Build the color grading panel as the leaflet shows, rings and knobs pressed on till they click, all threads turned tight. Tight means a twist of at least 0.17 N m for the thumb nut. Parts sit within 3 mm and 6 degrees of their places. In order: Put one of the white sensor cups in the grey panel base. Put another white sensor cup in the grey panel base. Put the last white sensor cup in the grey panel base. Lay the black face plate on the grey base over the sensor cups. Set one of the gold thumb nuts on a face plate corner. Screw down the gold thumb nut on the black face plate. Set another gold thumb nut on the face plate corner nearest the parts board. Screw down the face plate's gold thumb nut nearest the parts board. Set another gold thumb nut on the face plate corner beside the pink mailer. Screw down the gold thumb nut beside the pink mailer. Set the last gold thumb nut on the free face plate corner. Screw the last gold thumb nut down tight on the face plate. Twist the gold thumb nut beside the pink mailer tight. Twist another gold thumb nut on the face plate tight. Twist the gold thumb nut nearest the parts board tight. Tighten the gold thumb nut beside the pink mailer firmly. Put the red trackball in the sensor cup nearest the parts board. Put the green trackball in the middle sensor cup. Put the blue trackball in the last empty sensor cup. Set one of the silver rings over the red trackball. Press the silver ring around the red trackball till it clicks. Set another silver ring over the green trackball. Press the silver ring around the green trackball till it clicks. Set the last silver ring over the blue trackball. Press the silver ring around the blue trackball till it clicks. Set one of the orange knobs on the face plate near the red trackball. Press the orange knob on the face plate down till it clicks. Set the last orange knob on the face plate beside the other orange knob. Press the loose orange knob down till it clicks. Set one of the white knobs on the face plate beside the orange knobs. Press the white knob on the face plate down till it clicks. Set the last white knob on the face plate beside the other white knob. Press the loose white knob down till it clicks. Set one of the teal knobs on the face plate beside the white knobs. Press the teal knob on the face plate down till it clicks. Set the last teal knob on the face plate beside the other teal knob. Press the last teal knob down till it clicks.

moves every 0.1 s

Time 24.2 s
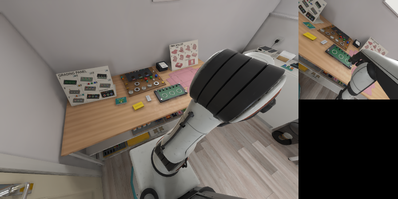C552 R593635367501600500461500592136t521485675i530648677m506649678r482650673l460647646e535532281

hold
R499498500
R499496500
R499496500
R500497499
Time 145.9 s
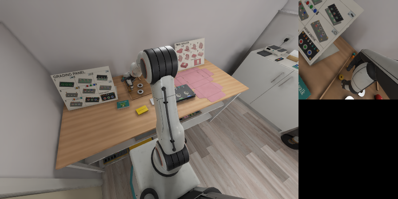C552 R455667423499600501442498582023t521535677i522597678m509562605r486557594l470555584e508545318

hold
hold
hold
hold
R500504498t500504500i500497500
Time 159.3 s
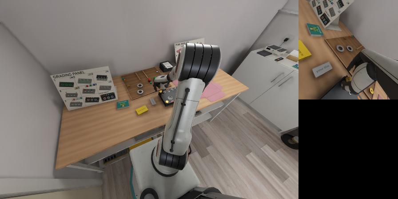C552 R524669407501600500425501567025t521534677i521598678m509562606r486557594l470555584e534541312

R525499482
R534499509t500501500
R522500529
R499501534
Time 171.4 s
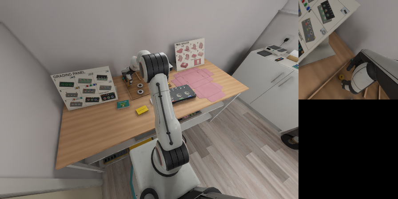C552 R449667439499600501429499571023t521535676i522598678m509562606r486557594l470555584e505557332

R501500499
hold
hold
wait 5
R499503498t500503500i500496500
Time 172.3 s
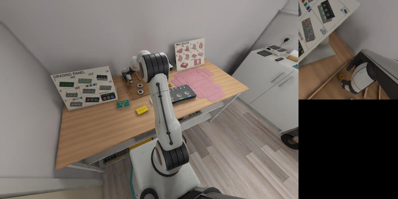C552 R449668439499600501429499571023t521535676i522598678m509562606r486557594l470555584e506557332

R498508497t500502500i500496499m500500499r500500499
R497514496t500505500i500494499m500500496r500500496l501501497
R498516497t500499500i499500500m499500500r500500501l501500500
R499515498t500502500i500497500m499500500r500501500l501500500
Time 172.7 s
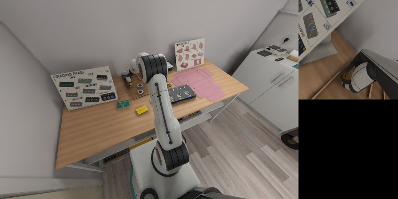C552 R448674438499600501429499571018t522538676i522594678m509562604r486557593l470555584e504559333

R501510499t499500500i500501500m500500502r500500502l500500502
R501505499501500500500t500503499i500497499m501500500r500500499l500501500
R501501500t500500501i499501500m500500501r500500501l500500501
Rt500499500
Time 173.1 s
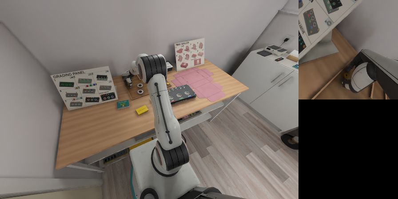C552 R448676438499600501429498571016t522540677i522593678m509562605r486557593l470556584e504559334

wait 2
Rt500502500i500498500
Rt500508500i501493500
Rt500510500i501489500
Rt500510500i501490500
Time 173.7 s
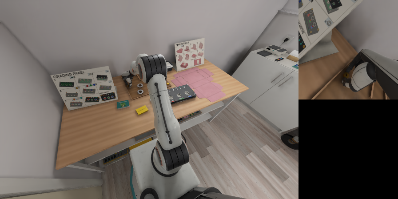C552 R448676438499600501429498571009t522545676i522588678m509562605r486557594l470556585e504560334

Rt500501499i500498499m500500499r500500499l500500499
Rt500502499i500497498m500500496r500500496l501500496
Rm500500495
Rt500506499i501493499m500500495r500500496l501501496
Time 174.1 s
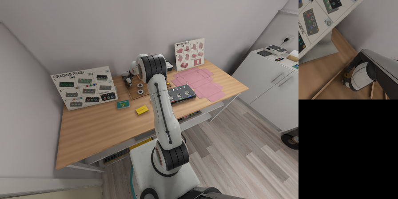C552 R448676438499600501429498571008t522545676i522587678m509562602r486557591l470556582e504560334

Rm500500496r500500496l500501496
Rt500506499m500500496r500500496
Rm500500496r500501497l500501497
hold
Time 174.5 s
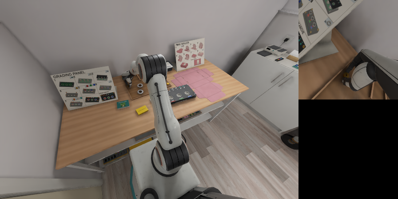C552 R448676439499600502429498571008t522545677i522587679m509562596r486557586l470557577e504559334

Rm500500498r499502498
R501499499
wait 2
R500499499
hold
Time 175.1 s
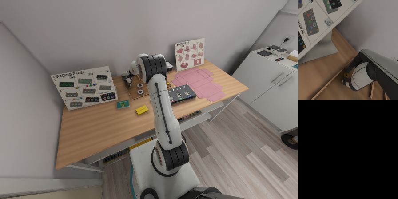C552 R448676438499600501429498571008t522545677i522586679m509562595r486559584l469558576e504559334

hold
hold
R501493499
R503485500
R508473500
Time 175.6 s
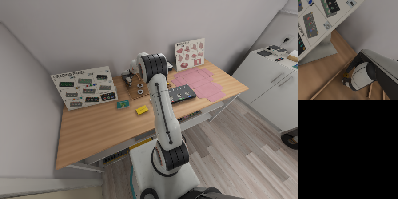C552 R448672438499600501429498571008t522545677i522586679m509562595r486559584l469558576e505558333

R516465499
R528465499
R540471499
R548481499
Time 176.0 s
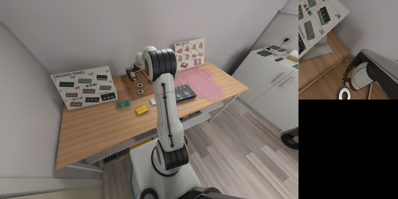C552 R462658438499600502429498571008t522545677i522586679m509562595r486559584l469558576e511551327

R551488498
R553495498
R553498498
R554500498
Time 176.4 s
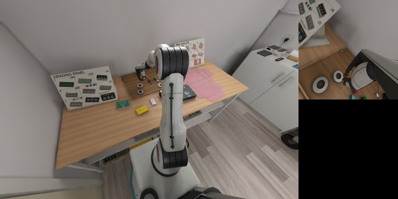C552 R484657438499600502429498571008t522545677i522586679m509562595r486559584l469558576e519548324

R553499498
R554500498
R553499498
R552499498
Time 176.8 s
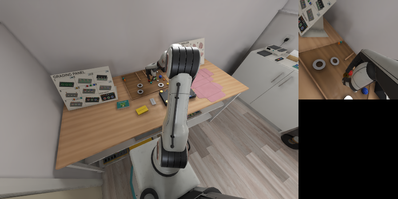C552 R508656437499600502429498571008t522545677i522586679m509562595r486559584l469558576e528548324

R553499499499499499500
R552500499
R553500498
R552499498500500500500
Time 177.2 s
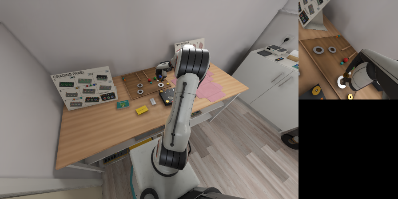C552 R530657437499600501429498570008t521545677i522586679m509562595r486559584l469558576e536549325

R552499498
R553499498
R553499498
R551499498
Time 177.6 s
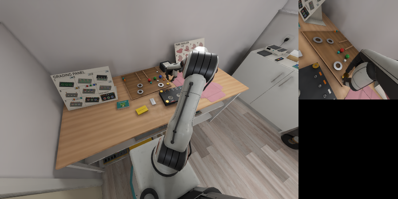C552 R553657436499600502428498570008t522545677i522586679m509562595r486559584l469558576e545553327

R552499498
R552499498
R552500498
R552501498
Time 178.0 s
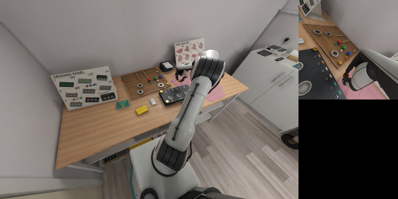C552 R576657436499600501428498570008t522545677i522586679m509562595r486559584l469558576e555560330

R551502498
R546506498500499500500
R539509498
R525511499500500499500t501507498i500495498
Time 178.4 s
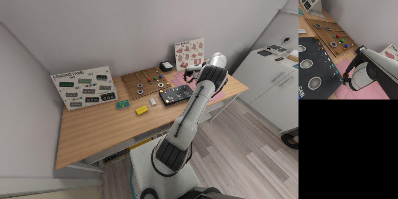C552 R595660435498600501428498569008t521545677i522586679m509562595r486559584l469558576e566570333

R511509499
R503505499
R501501499
hold
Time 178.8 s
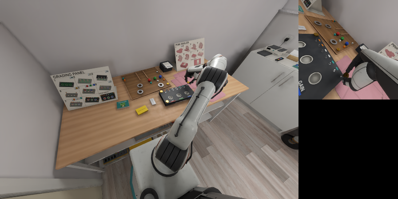C552 R597663435499600501428498569008t522546676i522587678m509562595r486559584l469558576e568573334

R499499499
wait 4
R498498498
hold
hold
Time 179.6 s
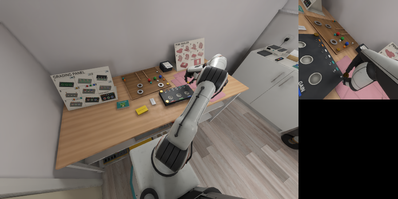C552 R597662435499600501428499569008t522546676i522587678m509562595r486559584l469558576e567572333

hold
hold
R499499499
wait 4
R499500498
R498502496
R498502495
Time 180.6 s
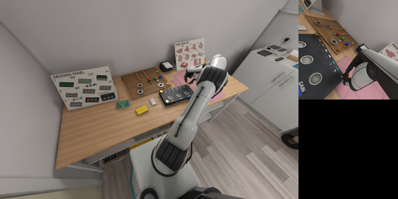C552 R596663435499600501428499569008t522546676i522587678m509562595r486559584l469558576e567572333

R498502495
R498502496
R498502496
R498501498
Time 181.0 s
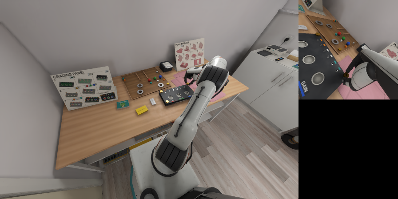C552 R596665433499600501428499569008t522546676i522587678m509562595r486559584l469558576e567571333

R499501499
R499501500
R499501500
R499502500
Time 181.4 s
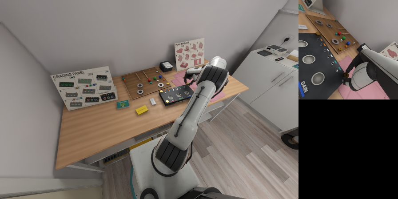C552 R596666434499600501428499569008t522546676i522587678m509562595r486559584l469558576e567571333

R500503499
R500503499
R499503499
hold
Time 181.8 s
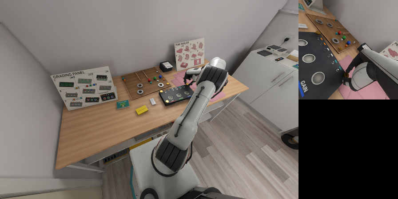C552 R596668434499600501428499569008t522546676i522587678m509562595r486559584l469558576e567572333

R499500499
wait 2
Rt500503499i501497499
Rt500501500i500499500
Rt500499500i500501500
Rt500499500i499502500
Rt500498500i499503500
Rt500498500i499503500
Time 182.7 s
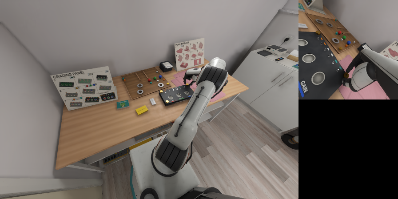C552 R596668434499600501428499569012t522543677i522589678m509562595r486559584l469558576e567572333

Rt500492500i500508500m500500503r500500503l500499502
Rm500499507r500499506l500500504
Ri500505500m500499507r500499507l500500504
Rm500499505r500498504
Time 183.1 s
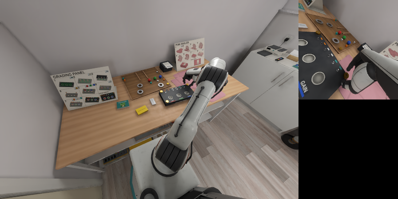C552 R596668434499600501428499569022t522536677i522597678m509561602r486558591l469557580e567572333

Rm500500503r500500503l500500502
Rm499501503r500500502l501500502
Rr500500502
R499501499499500499500l501499501
R498502493l500499501
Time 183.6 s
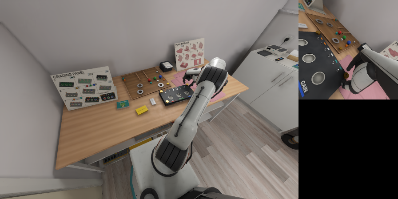C552 R596668434500600501428499569023t522535677i522598678m509562605r486557594l470557583e567572334

R498501480m500500501l500499501
R504498481l501499501
R517498503l501499501
R521500523
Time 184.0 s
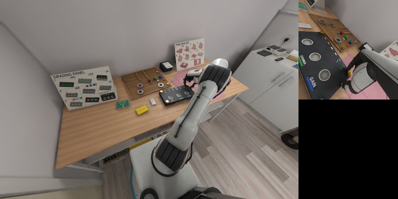C552 R598668430500600501428499569025t522535677i522602679m509562605r486557594l470555584e568571332

R504500531
R480499525
R467498502
R469498478
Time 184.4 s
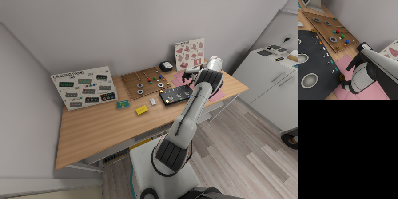C552 R595669439500600500428500569024t521535677i522598678m509561605r486557594l470555584e567576336

R487498467
R511499470t506507500
R529499490
R531499514t500501500
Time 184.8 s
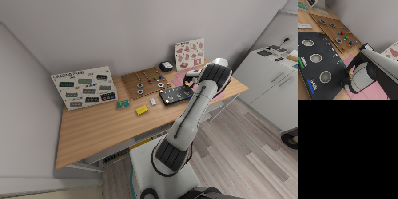C552 R597668429500600501428500569023t522536677i522598678m509561605r486557594l470555584e567568331

R516500529t499500500
R494500531
R473499516
R466497491
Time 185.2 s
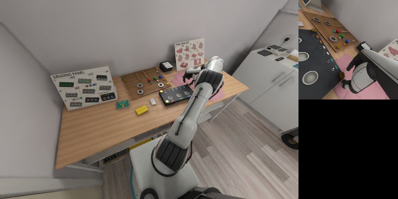C552 R595669439499600499428500569023t521536677i522598678m509561605r486557594l470555584e568578337

R476496473
R497498467t507506499
R519499475t506505499
R531499500t501501500
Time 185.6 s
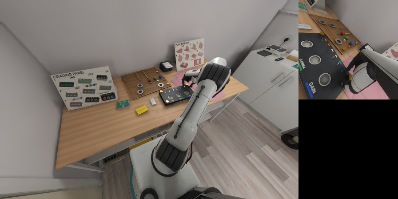C552 R594668428501600501428500569022t522536677i522598678m509561605r486557594l470555584e566567330

R528500522
R509500531t499499500
R483500527
R468498507
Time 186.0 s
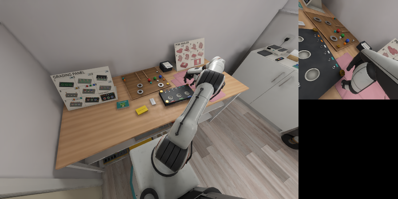C552 R597669438499600500428500569023t522535677i522598678m509561605r486557594l470555584e569579337

R467497482
R483497468
R506498467t508507500
R526499485t502503500
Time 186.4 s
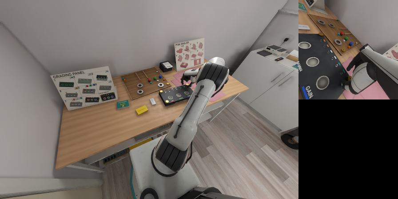C552 R592668429501600501428500569024t521535677i522598678m509561605r486557594l470555584e565567331

R532500509t500501500
R521500527t499500500
R499500531
R475499520
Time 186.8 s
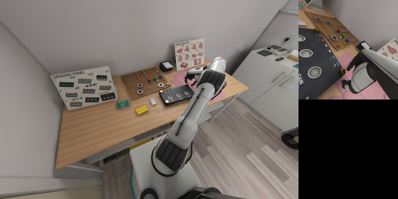C552 R600669437499600500428500569023t521535677i522598678m509561605r486557594l470555584e569579336

R466498496
R472497475
R492498466t507505500
R515499472t508507499
